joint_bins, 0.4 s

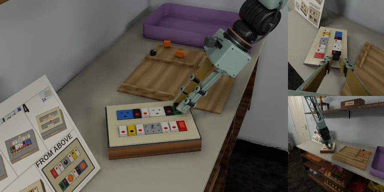R joints 8 50 113 117 25 -153, 905 7 83, 51 31 -80, 52 -85 0, 29. Torso joints 176. Base. Camera 614 936 758, 35 -75 -56, -91 -41 -1

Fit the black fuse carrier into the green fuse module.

128 128 128 126 128 130 64 128 128 128 128
